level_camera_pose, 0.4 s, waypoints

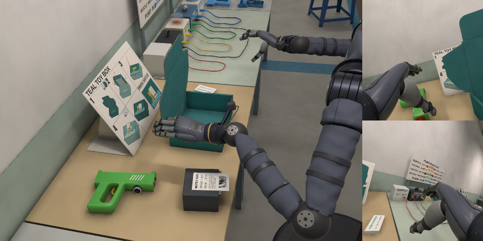R 245 773 1550, -70 67 25, -39 -65 65, 92, tips 15 -7 124, 21 99 125, 4 101 125, -12 101 122, -28 101 104. L -72 775 993, -56 68 47, 77 63 1, 96, tips 15 12 123, 21 -106 124, 4 -106 125, -13 -107 122, -28 -104 102. Base. Camera 966, -4 59 80, 100 6 0
R561693637430567525461435565092t500500500i500500500m500500500r500500500l500500500 L482694498444568547577563501096t500500500i500500500m500500500r500500500l500500500 B500500500

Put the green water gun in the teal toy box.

R554694635431568524448430549071t500511500i500490500m500491500r500489500l501492504 L470700495450581531583555492096
